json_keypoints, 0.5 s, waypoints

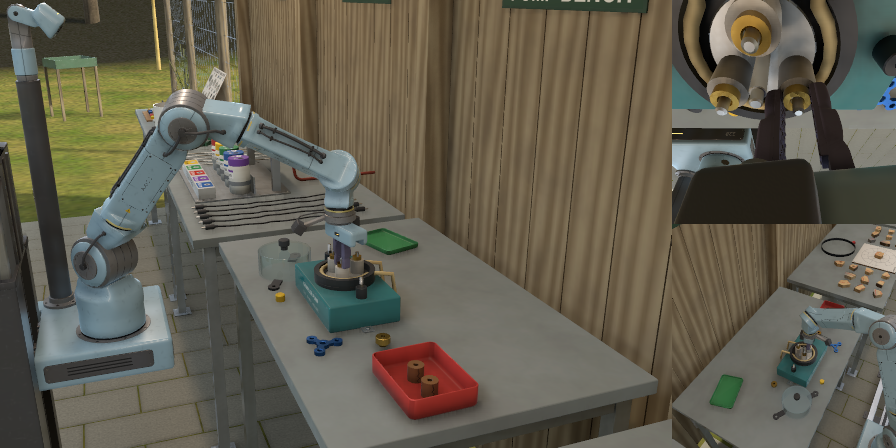R 546 -219 115, -1 0 -100, 23 -97 0, 19. Base. Camera 102 -1548 671, 30 90 -32, 95 -32 -1
{"arm": {"points": [546.4, -219.0, 234.6, 541.2, -200.7, 114.6, 550.2, -238.1, 114.6]}, "base": [0.0, 0.0, 0.000]}

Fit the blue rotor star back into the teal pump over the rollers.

{"arm": {"points": [546.3, -217.5, 236.5, 539.1, -191.7, 116.5, 551.7, -244.0, 116.5]}, "base": [0.0, -0.1, 0.000]}
